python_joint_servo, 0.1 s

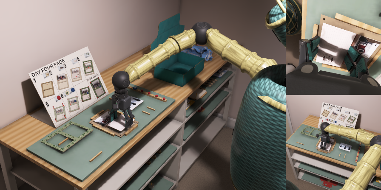R joints 102 23 67 96 100 71 -21, 755 14 49, 0 0 -100, 100 -2 0, 83. Torso joints 596. Camera -69 1143 1044, 45 -73 -52, -84 -54 3
arm.servo_j([1.780, 0.407, 1.167, 1.670, 1.737, 1.236, -0.358])
arm.gripper.move(0.083)
torso.move(0.596)

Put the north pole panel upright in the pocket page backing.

arm.servo_j([1.775, 0.408, 1.163, 1.671, 1.733, 1.231, -0.357])
arm.gripper.move(0.076)
